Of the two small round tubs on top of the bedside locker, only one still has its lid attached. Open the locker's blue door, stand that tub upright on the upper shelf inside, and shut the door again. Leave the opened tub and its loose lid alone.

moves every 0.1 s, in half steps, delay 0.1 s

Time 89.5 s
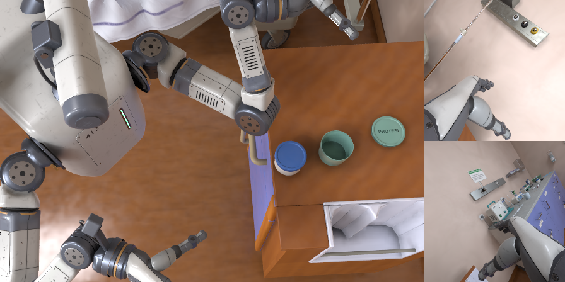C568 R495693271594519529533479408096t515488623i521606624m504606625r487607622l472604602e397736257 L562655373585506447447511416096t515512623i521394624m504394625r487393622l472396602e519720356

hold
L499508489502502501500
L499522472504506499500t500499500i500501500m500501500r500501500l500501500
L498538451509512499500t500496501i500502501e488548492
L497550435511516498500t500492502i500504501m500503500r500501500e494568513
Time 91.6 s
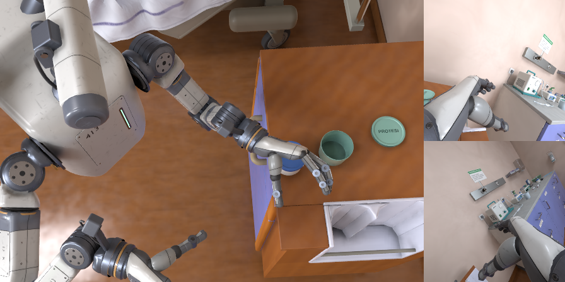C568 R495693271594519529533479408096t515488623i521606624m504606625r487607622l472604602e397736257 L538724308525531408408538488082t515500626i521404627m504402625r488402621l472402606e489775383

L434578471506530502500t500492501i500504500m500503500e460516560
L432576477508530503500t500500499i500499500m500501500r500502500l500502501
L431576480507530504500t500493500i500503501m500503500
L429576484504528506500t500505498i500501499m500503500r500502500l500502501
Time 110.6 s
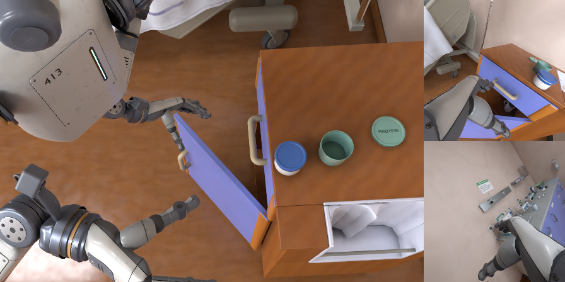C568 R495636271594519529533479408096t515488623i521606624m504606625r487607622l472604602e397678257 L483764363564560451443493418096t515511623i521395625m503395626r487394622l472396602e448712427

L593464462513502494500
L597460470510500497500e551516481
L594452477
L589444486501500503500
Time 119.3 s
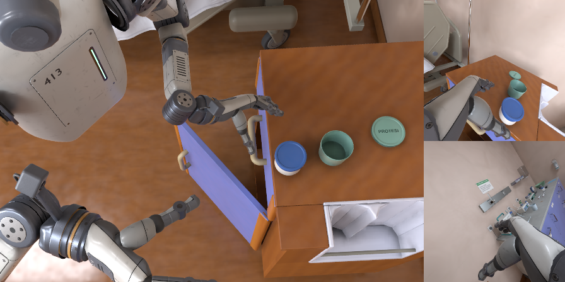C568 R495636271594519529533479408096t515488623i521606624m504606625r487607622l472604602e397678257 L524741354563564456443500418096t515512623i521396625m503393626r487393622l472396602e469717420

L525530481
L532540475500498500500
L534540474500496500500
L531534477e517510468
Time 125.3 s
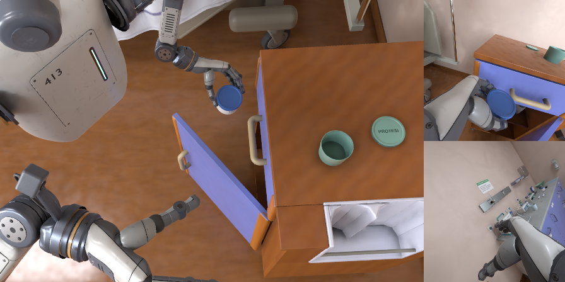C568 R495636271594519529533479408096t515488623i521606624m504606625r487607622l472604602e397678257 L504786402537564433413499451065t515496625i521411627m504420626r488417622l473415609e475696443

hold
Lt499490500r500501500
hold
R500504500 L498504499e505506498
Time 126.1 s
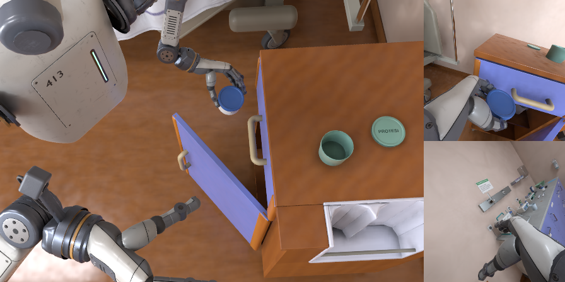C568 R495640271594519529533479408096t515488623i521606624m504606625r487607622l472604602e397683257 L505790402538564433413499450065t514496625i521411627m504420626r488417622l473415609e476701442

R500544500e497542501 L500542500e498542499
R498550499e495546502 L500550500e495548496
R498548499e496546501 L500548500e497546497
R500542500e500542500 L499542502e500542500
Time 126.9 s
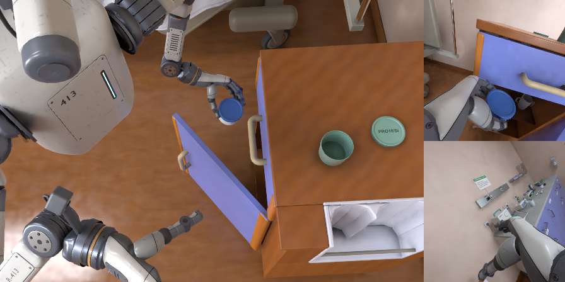C568 R495658271594519529533479408096t515488623i521606624m504606625r487607622l472604602e396699257 L505808402538564433413499450065t514496625i521411627m504420626r488417622l473415609e475717441

R500542500e500542500 L500542500e502542501
R500542500e500542500 L500542500e498542499
R500542500e500542500 L500542500e500542500
R500542500e500542500 L499542502t501489500l500501500e500542500
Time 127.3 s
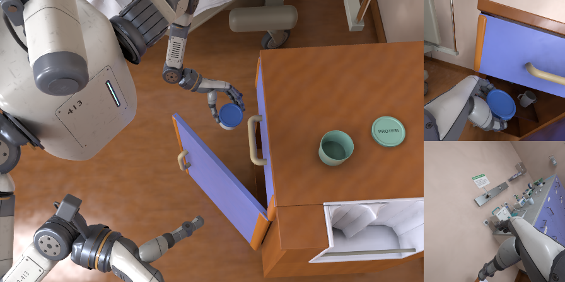C568 R495667271594519529533479408096t515488623i521606624m504606625r487607622l472604602e396709257 L505817402538564433413499450065t514496625i521411627m504420626r488417622l473415609e475727442

R500542500e500542500 L500540500e502540501
R500538500e500540500 L500538500e501538503
R500540500e500542500 L500540500e500540500
R500540500e500540500 L499540502e500540500
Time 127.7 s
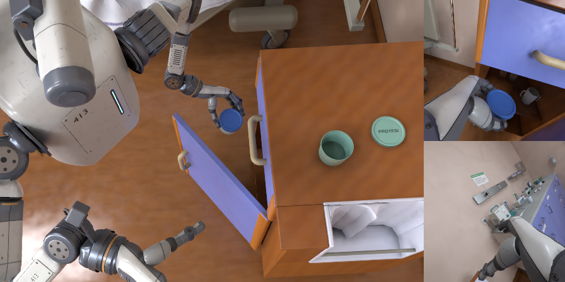C568 R495676271594519529533479408096t515488623i521606624m504606625r487607622l472604602e397718257 L505826402538564433413499450065t515496625i521411627m504420626r488417622l473416609e475736442

R500540500e500540500 L498538499e502538501
R500540500e500540500 L500538500e500540500
R500538500e500538500 L500536500e499538502
R500540500e500540500 L500538500e499540502
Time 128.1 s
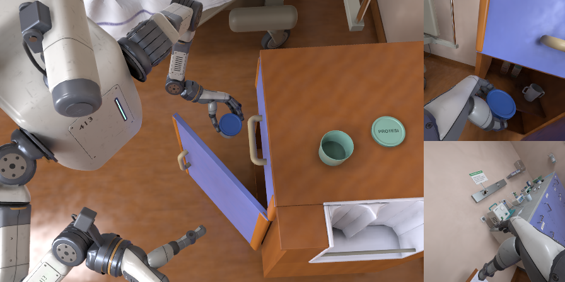C568 R495684271594519529533479408096t515488623i521606624m504606625r487607622l472604602e397726257 L505835402538564433413499450065t515496625i521411627m504420626r488417622l473416609e476744441

R498540499e500540500 L500540500e502540501
R500540500e500540500 L500540500e500540500
R500538500e500540500 L500538500e500538500
R500540500e500540500 L499538502e500538500
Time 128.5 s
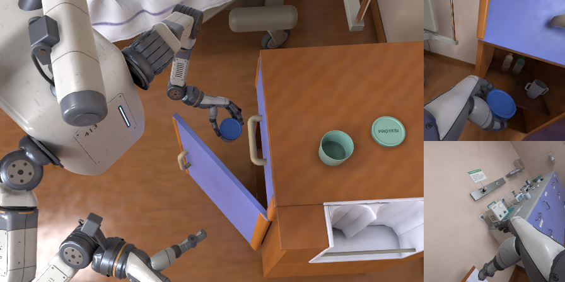C568 R495694271594519529533479408096t515488623i521606624m504606625r487607622l472604602e397737257 L505845402538564433413499450065t515496625i521411627m504420626r488417622l473416609e475755442

R500536500e500538500 L500536500e502536501
R500538500e500538500 L500536500e502538501
R500538500e500538500 L500536500e501538503
R500536500e503536499 L499536502e503536503
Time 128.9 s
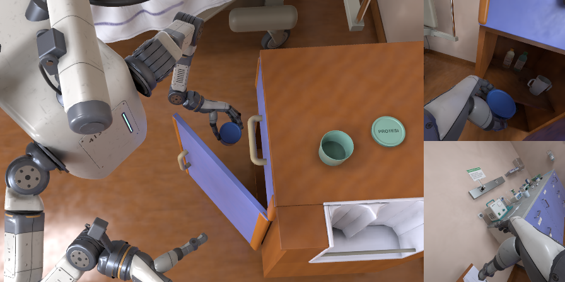C568 R495702271594519529533479408096t515488623i521606624m504606625r487607622l472604602e397744257 L505852402538564433413499450065t515496625i521411627m504420626r488417622l473416609e476761442

R500528500e505532498 L500528500e504532506
R500520500e505524498 L500518500e504522506
R500512500 L500510500
hold
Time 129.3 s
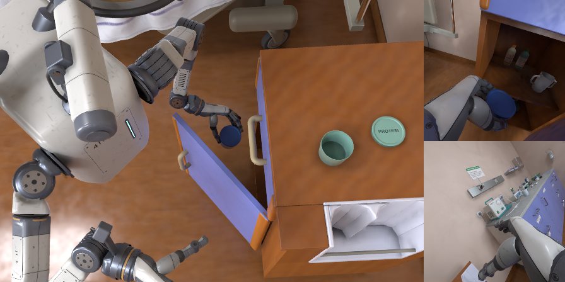C568 R495708271594519529533479408096t515488623i521606624m504606625r487607622l472604602e398751257 L505858402538564434413500450065t515496625i521411627m504420626r488417622l473416609e476768443

hold
hold
L518506491500496500500
L537510483499494502500
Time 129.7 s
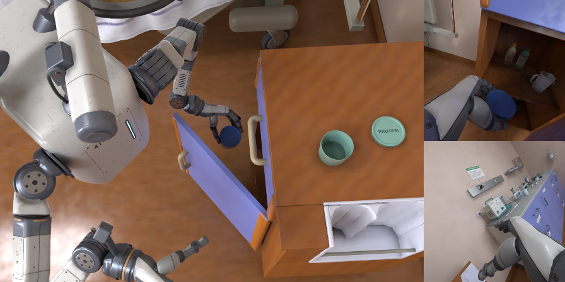C568 R495708271594519529533479408096t515488623i521606624m504606625r487607622l472604602e397751257 L505858402538564433413499450065t515496625i521411627m504420626r488417622l473416609e476769442

L559512476499490502500
L573514472500486500500
L586512466501480498500
L589510467501474498500
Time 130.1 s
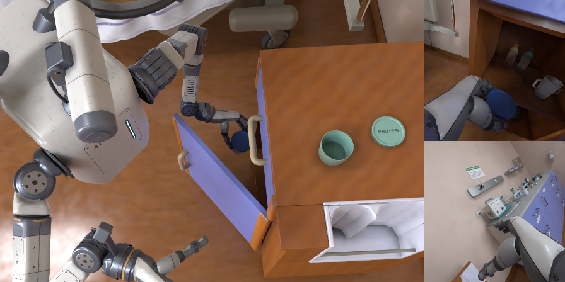C568 R495708271594519529533479408096t515488623i521606624m504606625r487607622l472604602e397751257 L517861398542564436417499444065t515496625i521411627m504420626r488417622l473416609e478772439

L589514467501470498500
L587520468500468500500e516542448
L582520477500470500500
L574518487501474498500
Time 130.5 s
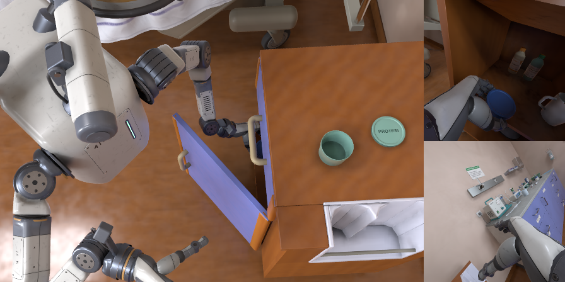C568 R495708271594519529533479408096t515488623i521606624m504606625r487607622l472604602e397751257 L537865391556564447431500427065t515496625i521411627m504420626r488417622l473416609e481780430

L560516497503480499500
L547516499503484499500
L533516496500490500500
L522518491499494502500
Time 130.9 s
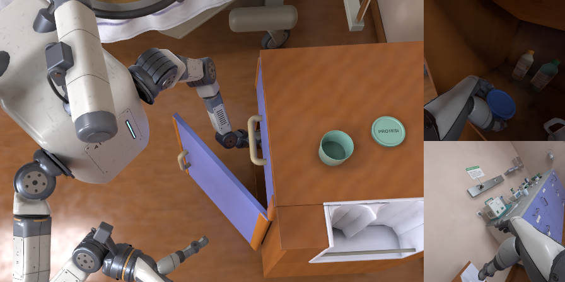C568 R495708271594519529533479408096t515488623i521606624m504606625r487607622l472604602e398751257 L551869389564564457444501417065t515496625i521411627m504420626r488417622l473416609e484786420

L516520491499496502500
L514520490499496502500
L511518491499496502500
L506514494t499492500m500508498r500501500
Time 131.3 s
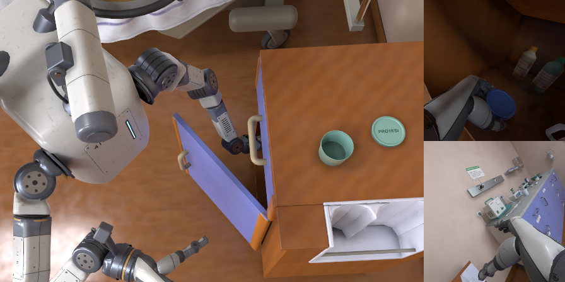C568 R495708271594519529533479408096t515488623i521606624m504606625r487607622l472604602e398751257 L555873387565564459447500415065t515496625i521411627m504420626r488417622l473416609e485789412

L503508497t500497500m500503500r500501500
L501504498502500501500t500501500i500499500m499498500r500499500l500499500
Lt500502500i500497500m500496500r500496500l500497500
Lt499504500i500495500m500495500r500494500l500494500
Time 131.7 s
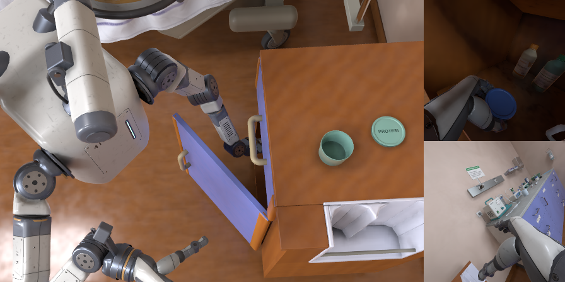C568 R495708271594519529533479408096t515488623i521606624m504606625r487607622l472604602e397751257 L557874387565564460448500415067t515497625i521411627m504419626r488418622l473416609e485790408

Lt499509500i500491499m500481500r500486500l500487496
Lt500506500m500484500r500487500l500489496
Li500497499r500490500l500492497
Li500499499
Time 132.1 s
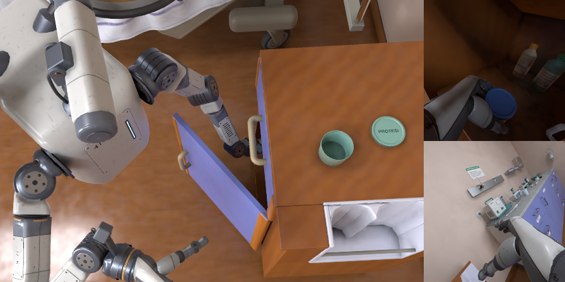C568 R495708271594519529533479408096t515488623i521606624m504606625r487607622l472604602e397751257 L557875386565565460448500415089t515506625i521402626m504402626r488403622l472402606e485790408

hold
hold
L483494511t500504499i500495499m500496500r500495500l499496498
L465488522498498499500i500496500
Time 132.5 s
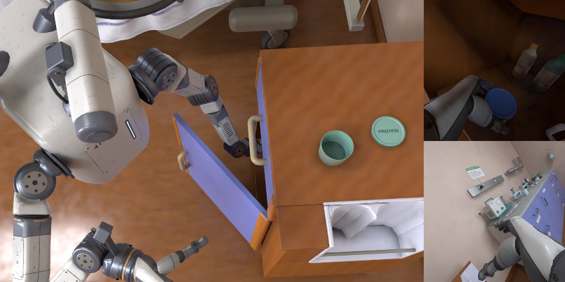C568 R495708271594519529533479408096t515488623i521606624m504606625r487607622l472604602e397751257 L556874387565565460448500415090t515506625i521401626m504400625r488400622l473402605e484790410

L448480529496498501500i500496500
L438472525490502503500t500496500i500505500m500505500r500504499l500503501e485468573
L442474510480510508500m500505500r500504499
L450480491473516512500t500495500i500508500m500509500r500508500l500505502
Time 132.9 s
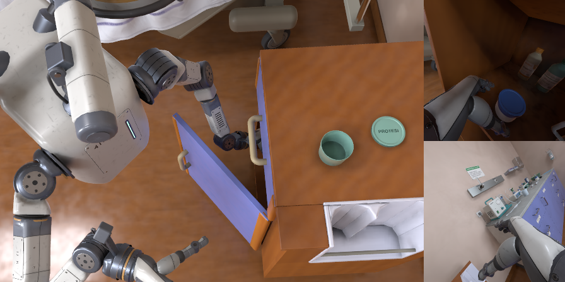C568 R495708271594519529533479408096t515488623i521606624m504606625r487607622l472604602e397751257 L546870392565564458448497415094t515508624i521398626m504398625r488397622l472399604e481786421

L448484486473522516500t500495500m500505500l500503501
L436484495477524518500t500490500i500510500m500509500r500511500l500506502
L421484513482522521500t500496500i500502500m500501500r500507500l500501501
L412484535487516525500t500492501i500504500m500502500r500507500l499501500
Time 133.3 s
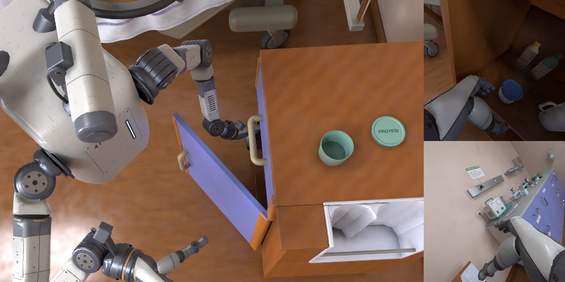C568 R495708271594519529533479408096t515488623i521606624m504606625r487607622l472604602e397751257 L531866390548561436437473427073t515498624i521410625m504409625r488409622l473412609e481774436

L412484552493508525500t500491500i500505500m500510500r500505500l499502500
L416486560499502523500t500489500i500511500m500512500r500510500l500510500
L415488562501494522500t500491500i500511500m500512500r500511500l500510500
L412488561504488520500t500490500i500512500m500509500r500512500l500508500e499464521
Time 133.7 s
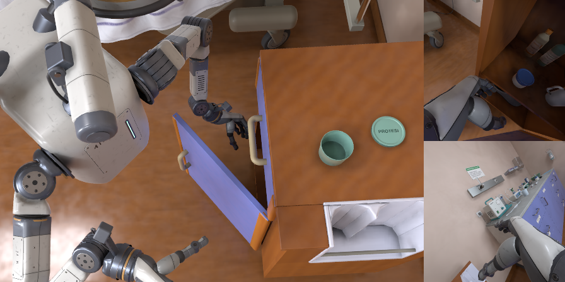C568 R495708271594519529533479408096t515488623i521606624m504606625r487607622l472604602e397751257 L514863400534565432440460431057t515489625i521416626m504417626r488416622l473416610e482764444

L409490556505484516500t500491500i500510500r500505500l500504500e490476516
L405492548507480515500t500490500i500509500m500510500r500509500l500509500
L399496537508478513500t500491500m500506500r500505500l500509500
L394498527507478511500t500491500i500506500m500510500r500510500l500508500
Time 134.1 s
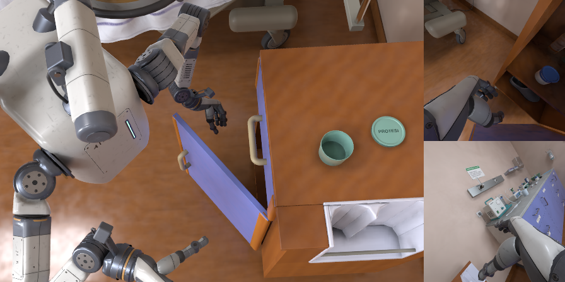C568 R495708271594519529533479408096t515488623i521606624m504606625r487607622l472604602e397751257 L493861412533572438454455423034t515478625i521430626m504427626r488428622l472426609e479758448

L391498516506478508500t500495500i500506500m500506500r500505500l500505500
L392500505504478508500t500495500i500506500m500506500r500506500l500506500
L392502488502478505500t500495500i500506500m500506500r500506500l500506500
L398502469501480504500t500494500i500506500m500506500l500506500
